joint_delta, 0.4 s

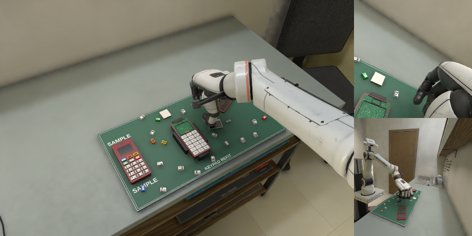R joints 12 9 102 -8 34 -10, 688 -104 45, 4 -1 -100, 98 -19 4, 20, tips 24 38 154, 24 96 157, 9 62 105, -14 57 94, -31 56 84. Torso joints 331. Base. Camera 262 267 688, 53 -35 -77, -50 -86 5

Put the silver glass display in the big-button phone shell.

R517463542469495549499t500500500i500499500m500500500r500500500l501500500
